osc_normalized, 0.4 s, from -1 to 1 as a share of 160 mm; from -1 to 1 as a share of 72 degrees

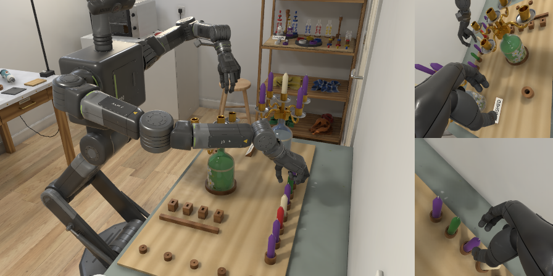R 701 -56 890, -6 16 -98, 94 34 0, 38, tips 15 20 124, 23 73 126, 6 73 125, -10 40 66, -21 39 60. L 378 258 1056, 0 0 -100, -64 77 0, 45, tips 15 -16 124, 24 -76 125, 6 -77 125, -10 -40 66, -22 -39 59. Base. Camera 805 -1046 1571, -32 82 -48, 93 36 -2

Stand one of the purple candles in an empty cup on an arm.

[0.000, -0.002, -0.028, 0.000, 0.000, 0.000, 0.22, 0.000, 0.000, 0.000, 0.000, -0.006, 0.000, 0.000, 0.000, 0.000, 0.000, 0.000, 0.000, 0.000, 0.000, 0.000, 0.000, 0.000, 0.000, 0.000, 0.000, 0.000, 0.06, 0.000, 0.000, 0.000, 0.000, 0.000, 0.000, 0.000, 0.000, 0.000, 0.000, 0.000, 0.000, 0.000, 0.000, 0.000, 0.000, 0.000, 0.000]
